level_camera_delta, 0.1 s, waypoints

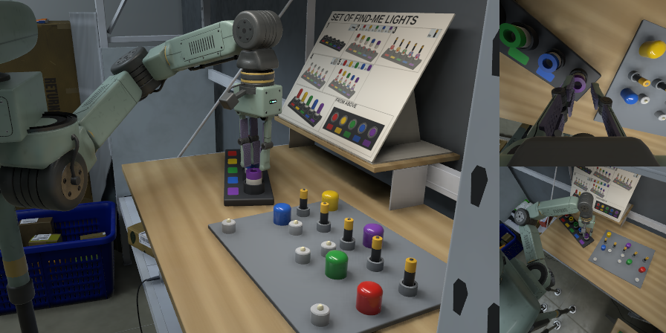R 14 289 874, 0 100 0, 67 0 -75, 28. Base. Camera 376, 0 33 94, 100 1 0

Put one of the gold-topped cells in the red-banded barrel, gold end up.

R545483456500501500498 B500500500
